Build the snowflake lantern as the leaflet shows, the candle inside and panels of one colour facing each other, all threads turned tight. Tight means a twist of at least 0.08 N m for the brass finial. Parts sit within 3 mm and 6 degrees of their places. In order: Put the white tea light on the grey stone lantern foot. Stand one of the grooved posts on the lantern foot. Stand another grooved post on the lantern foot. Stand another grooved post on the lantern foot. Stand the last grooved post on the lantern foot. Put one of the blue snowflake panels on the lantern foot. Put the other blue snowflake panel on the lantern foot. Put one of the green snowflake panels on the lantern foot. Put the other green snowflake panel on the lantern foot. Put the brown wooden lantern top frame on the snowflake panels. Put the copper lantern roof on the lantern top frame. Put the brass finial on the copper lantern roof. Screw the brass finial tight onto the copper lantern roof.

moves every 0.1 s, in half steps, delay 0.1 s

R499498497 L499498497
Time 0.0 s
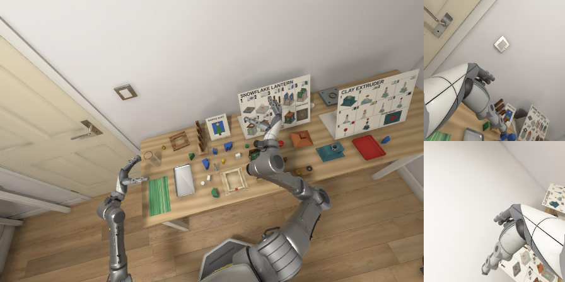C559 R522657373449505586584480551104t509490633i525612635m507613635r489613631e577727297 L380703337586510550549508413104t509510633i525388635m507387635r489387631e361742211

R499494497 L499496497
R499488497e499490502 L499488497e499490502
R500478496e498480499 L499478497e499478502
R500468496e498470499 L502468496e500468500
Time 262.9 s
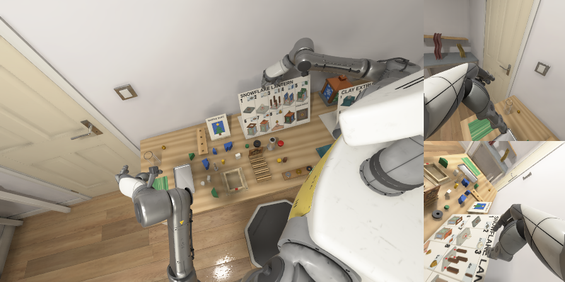C559 R541689435496597526401500484027t514520634i517581635m506547580r489544571e650649390 L409649309493572569599511498104t509510633i525388635m506387635r489387631e454679214

B546555526
B545553526
B543551525
B541549523
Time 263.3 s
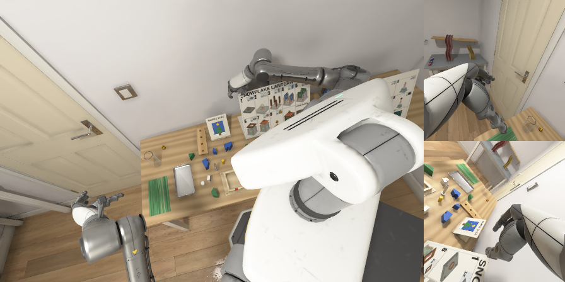C559 R493689423494597525403500475027t514520634i517581635m506547580r489544571e601648387 L373649286487572568599511506104t509510633i525388635m506387635r489387631e424679193

B538546521
B536542520
B532537518
B528533516
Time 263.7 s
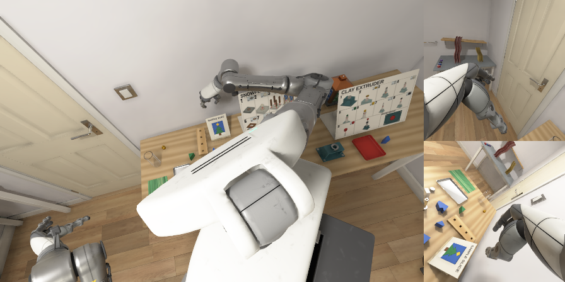C559 R464689413492597525405500470027t514520634i517581635m506547580r489544571e578648384 L351649269484572567599511512104t509510633i525388635m506387635r489387631e409679181

B524528514
B520523511
B515518509
B510512506
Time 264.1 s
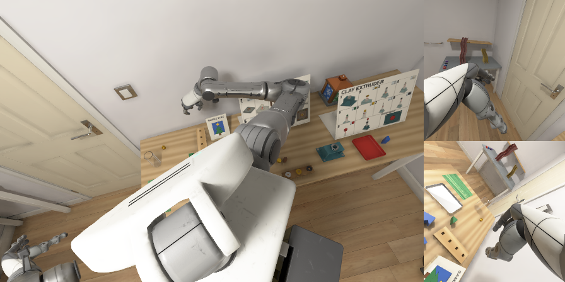C559 R444689405491597524406500467027t514520634i517581635m506547580r489544571e557648380 L337649257481572567598511516104t509510633i525388635m507387635r489387631e397679171

B506506503
hold
hold
hold
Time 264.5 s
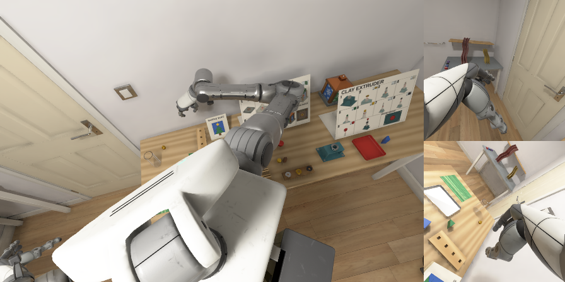C559 R440689404491597524406500466027t514520634i517581635m506547580r489544571e551648379 L334649255481572566598511516104t509510633i525388635m506387635r489387631e394679168

hold
hold
hold
hold
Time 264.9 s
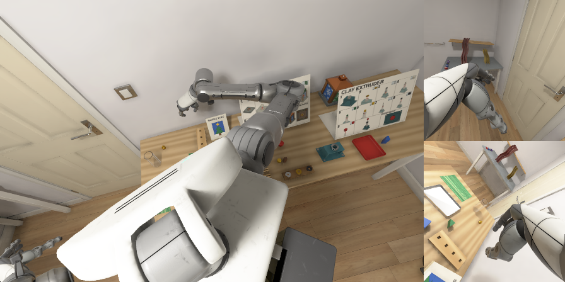C559 R440689404491597524406500466027t514520634i517581635m506547580r489544571e551649379 L334649255481572566598511516104t509510633i525388635m506387635r489387631e394679168

hold
hold
Ri500502500m500500501
Rt499493502i501509502m500500512
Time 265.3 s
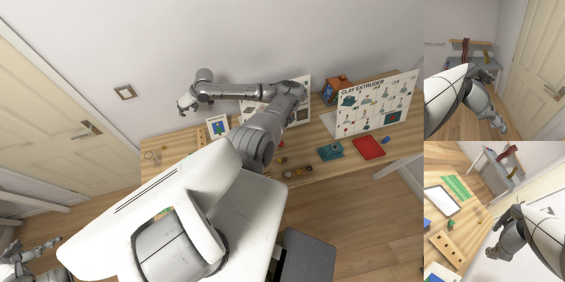C559 R440689404491597524406500466027t514520634i517581635m506547580r489544571e551649379 L334649255481572566598511516104t509510633i525388635m506387635r489387631e394679168

Rt497482502i504518502m499515537
Rt496477500i506522500m498539550
Rt497478497i506519498m501562539
Rt498486497i505513498m501544518
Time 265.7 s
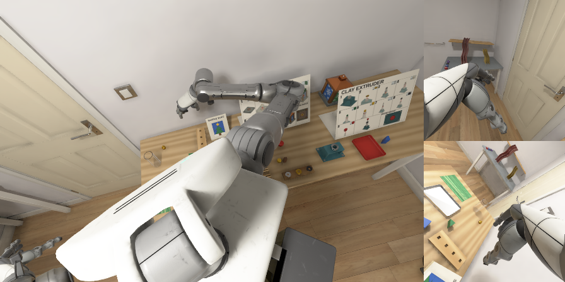C559 R440689404491597524406500466069t510501635i521602637m505571627r489544571e551649379 L334649255481572566598511516104t509510633i525388635m507387635r489387631e394679168

Ri503508498m502525502
Rm501511500
Rt500499500
hold
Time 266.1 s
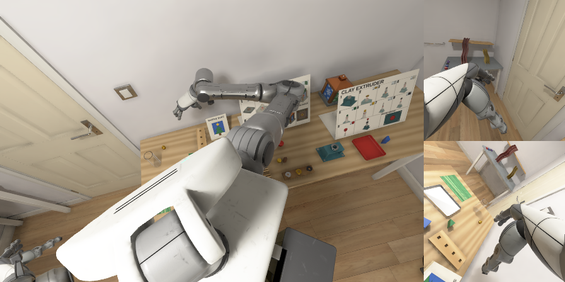C559 R440689404491597524406500466104t509490633i525613635m507612635r489544571e551649379 L334649255481572566598511516104t509510633i525388635m507387635r489387631e394679168

hold
R488510496498504499500t501507501i500494501m500496500
R473524495498508499500t502510501i500490501m500492500
R458536495496510500500t502512501i500488501m500489500
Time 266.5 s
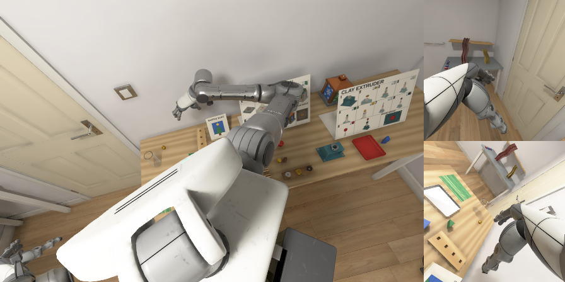C559 R439691404492597523405500468099t509494634i525609635m507610635r489544571e550649380 L334649255481572566598511516104t509510633i525388635m507387635r489387631e394679168

R449544495494514499500t502511500i500489500m500489500
R443552494494516499500t502510500i500490500m500489500
R438554494496516500500t502510500i500490500m500489500
R438554494496516500500t502510500i500489500m500489500
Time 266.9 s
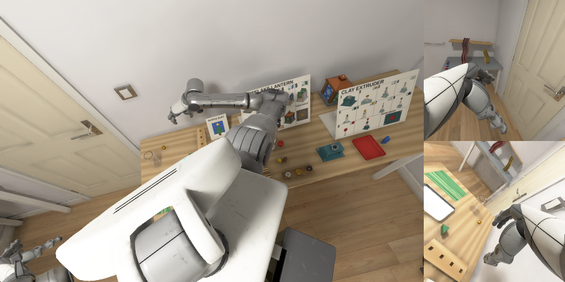C559 R427701403495598520403500478071t512508634i525594636m507596635r489544571e540658380 L334649255481572566598511516104t509510633i525388635m506387635r489387631e394679168

R438554494494516499500t502510500i500489500m500489500
R439556492493516501500t502510500i500489500m500489500
R438556494495518502500t501508500i500495500m500495500
R438556494495518502500t500502500i500495500m500495500
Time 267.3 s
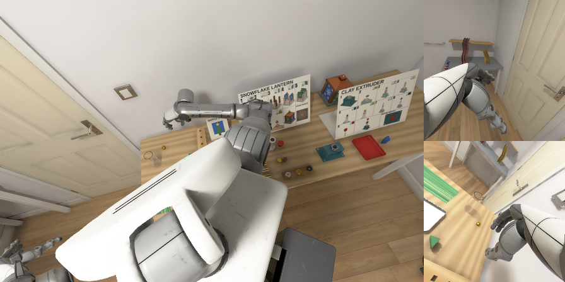C559 R414713402498599514401499490045t514520634i525581636m507582635r489544571e525669377 L334649255481572566598511516104t509510633i525388635m507387635r489387631e394679168

R438556494493516501500t500502500m500496500
R440556495494516499500m500498500e427544468
R440556495496518500500t501509499i500495499m500496499r500500498e426540465
R438556494495518502500t500501500i501500500m500499500r500499500e426534465
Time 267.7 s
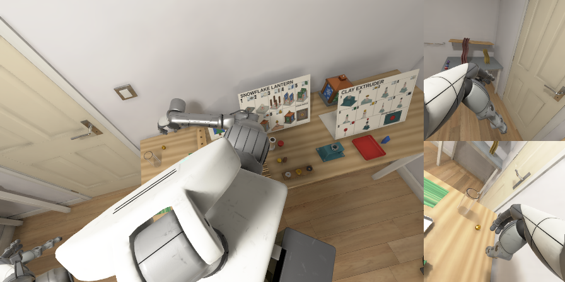C559 R399728401500600508400500504037t514524634i525576636m507578635r489544571e507681370 L334649255481572566598511516104t509510633i525388635m506387635r489387631e394679168

R438556494495516502500r500500501
R440556495495516502500r500500501
R442556495495518502500i500501500
R446552495495516502500
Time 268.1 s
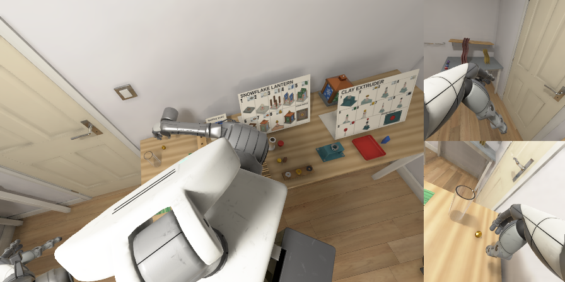C559 R387738400500600503401500514037t514524634i526577636m507577635r489543571e495684365 L334649255481572566598511516104t509510633i525388635m506387635r489387631e394679168

R451546495497514501500
R463534497499512502500
R477522497499508502500
R489512499
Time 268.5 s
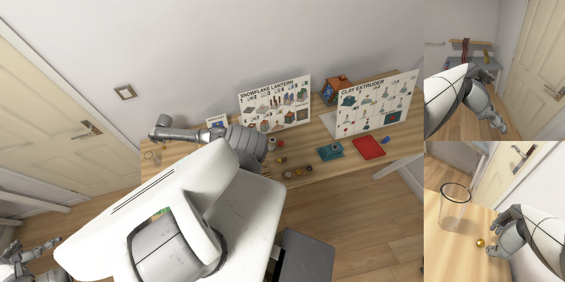C559 R377748400500600500403500524037t514524634i526577636m507577635r489543571e481686359 L334649255481572566598511516104t509510633i525388635m506387635r489387631e394679168

hold
hold
hold
hold
hold
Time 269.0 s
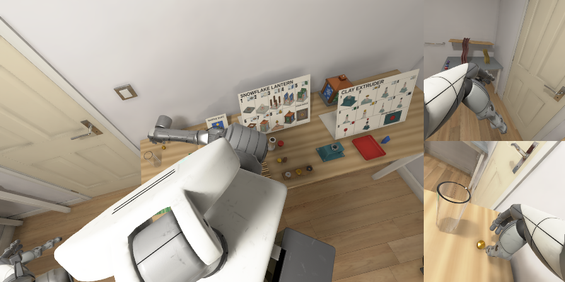C559 R376749400500600500403500524037t514524634i526577636m507577635r489543571e480686359 L334649255481572566598511516104t509510633i525388635m507387635r489387631e394679168

R503500499
hold
R503498499
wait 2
R503520499
R501542498
